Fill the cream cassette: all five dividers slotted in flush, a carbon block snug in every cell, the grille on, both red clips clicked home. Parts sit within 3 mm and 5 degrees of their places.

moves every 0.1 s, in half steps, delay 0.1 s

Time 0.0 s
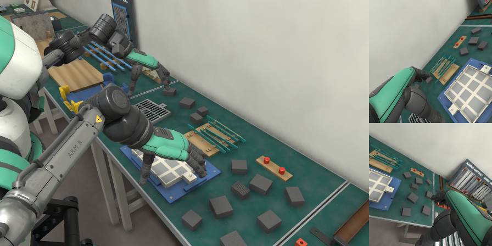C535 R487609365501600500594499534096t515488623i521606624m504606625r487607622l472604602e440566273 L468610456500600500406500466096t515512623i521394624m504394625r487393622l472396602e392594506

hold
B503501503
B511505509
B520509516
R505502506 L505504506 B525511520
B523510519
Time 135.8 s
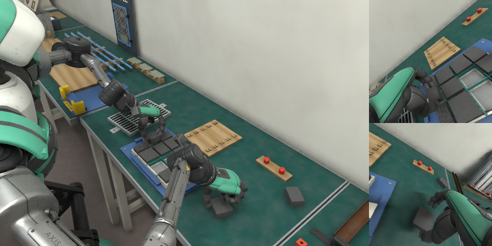C535 R520657385502600501596498529063t515508624i524586625m506586625r490540566l479540560e473597295 L468653453503600499420502440034t515478624i524429625m507429625r490458556l478458551e398600509

R498510499 L500510500
R500510500 L498508499
R500510500 L498508499
R500510500 L500510500
R500508500 L500510500
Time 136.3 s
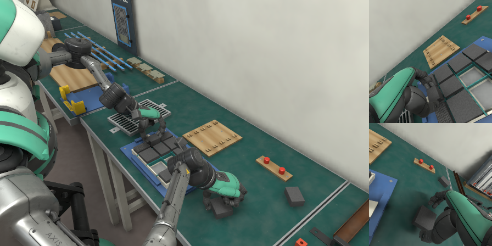C535 R520660385502600501596498529063t515508624i524586625m506586625r490540566l479540560e473598296 L468656453503600499420502440034t515478624i524429625m507429625r490458556l478458551e398601509

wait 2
R500500500
hold
Rt500502500i500498500m500498500 Lt501491499m499505499r500499500
Rt500506500i500495500m500495500 Lt501496500i500502500m500502500
Lt500501500i500499500m500499500r500501500
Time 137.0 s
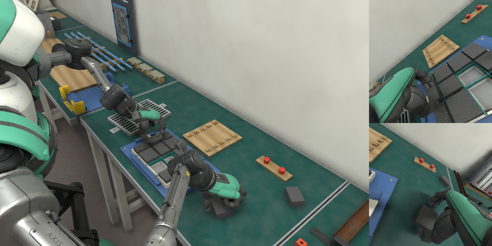C535 R520661385502600501596498529063t515508624i524585625m506585625r490540566l479540560e473599296 L468657453503600499420502440034t515478624i524429625m506429625r490458556l478458551e398601509

Rt500505500i500495500m500495500 Lt500501500i500499500r500501500
Rt500504500i500495500m500495500 Lt500502500i500498500m500498500
Rt500504500i500495500m500495500 Lt500503500i500498500m500498500
Rt500504500i500495500m500495500 Lt500506500i500495500m500496500l500500501
Rt500499500i500495500m500495500 Lt500507500m500496500r500502503l500501501
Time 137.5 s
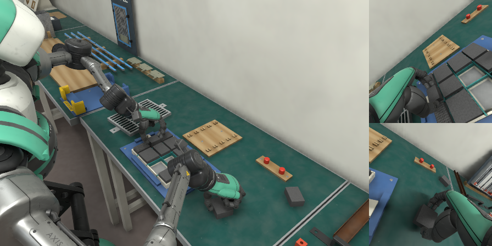C535 R520661385502600501596498529048t515515624i524578625m506578625r490540566l479540560e473598296 L468657453503600499420502440037t515478624i524426626m507426625r490458556l478458551e398601509

Rt500503500i499499500m500499500 Lt500507500r500501506l501502505
Rt501508499i499498500m500498499r500501498l500500499 Lt500506500r500501505l500501503
Rt501514498i499497499m500497498r500500497l500500497 Ll501501506
R498486499 Lr500500502
R497468500t501512499i500493499m500493499r500500497 Lt499502501r500500502l501501504
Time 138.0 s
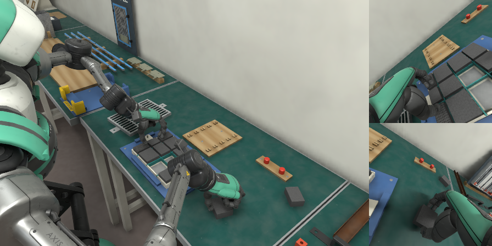C535 R520661385502600501596498529045t515516624i524576626m506576625r490540565l479540558e473598296 L468657453503600499420502440049t515486624i524422626m507422625r490460562l478460555e398601509

R490450510r500500497l501501498 L498486503r500500502
R476444522500498500500l501501498 L495470511t499501501r500500502
R451454543500492500500i499494499r500500497l501501498 L486468537500516500500t500498500r500500502
R428474561500486500500m499495498l500500498 L473480564500534500500t500497500r500500502
R413488575500480500500e530506547 L466492584500556500500
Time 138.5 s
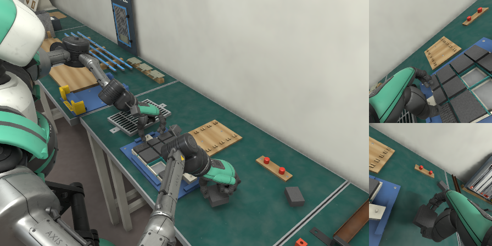C535 R515651389502600502595497531045t515516625i524575625m507575625r490540561l479541555e474597297 L467653456503600499418502443050t515487625i524422626m507422625r490460565l479461559e394599511

R407494580498476499500t500513498r500501497l500500498 L465496586501570498500
R410498576497476500500 L469498579500574497500
R417500570499476502500 L474498570500572497500
R427500563502480501500r499501499l500501498 L476498564500568497500
R434500556502482501500e519510556 L478498561500566497500
